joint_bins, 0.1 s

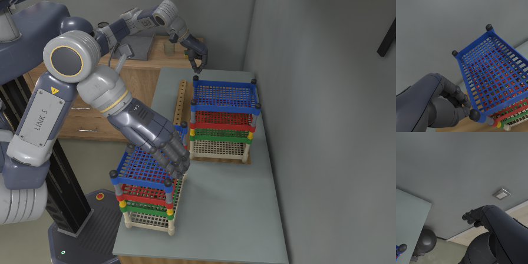R joints 29 101 -37 71 56 -113 27, 564 -207 524, 0 0 -100, 100 0 0, 96, tips 15 -12 123, 21 106 124, 4 106 125, -13 107 122, -28 104 102. L joints 77 92 -63 106 72 -90 45, 471 371 366, 0 0 -100, -94 -33 0, 0, tips 17 -46 124, 24 -54 126, 6 -49 124, -10 -42 60, -21 -40 55. Torso joints 647. Base. Camera 733 -519 945, -19 68 -71, 95 30 4

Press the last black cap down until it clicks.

128 128 128 128 128 128 128 255 128 128 128 128 128 128 128 128 128 128 128 128 128 128 128 127 129 129 126 129 127 127 2 128 127 128 128 129 128 128 129 128 128 128 127 128 128 127 128 128 128 128
